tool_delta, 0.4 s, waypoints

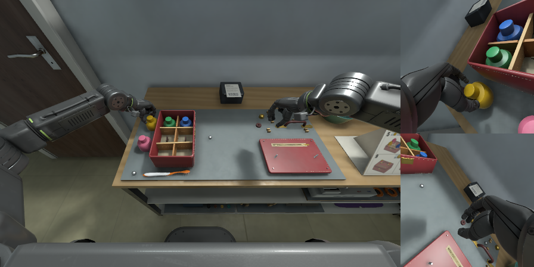R 260 367 340, 0 100 0, -34 0 94, 19, tips 12 24 105, 20 55 106, 6 55 106, -9 34 55, -18 33 50. L -231 474 461, 0 100 0, -50 0 -87, 29, tips 13 -11 104, 13 -68 105, 5 -37 62, -8 -34 55, -18 -33 50. Base. Head 0 52. Camera 1311, 0 79 61, 100 0 0

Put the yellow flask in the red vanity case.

R500500500500500500501t500500500i501500500m500501500r500500499l500500500 L500500501500500500488t500492500i500509500m500500500r500500500l500500499 B500500500
